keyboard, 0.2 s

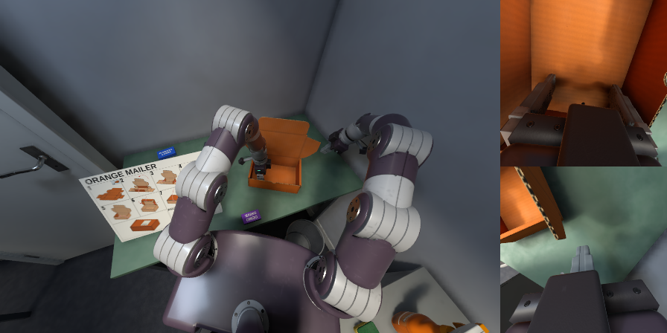R 352 599 522, -30 92 25, 39 -12 91, 0. L 69 723 465, 18 98 -3, -17 0 -98, 93. Base. Head 12 54. Camera 1520, 0 81 58, 100 0 0

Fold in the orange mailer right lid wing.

R> a4 r1 w9 i2 q4 l1
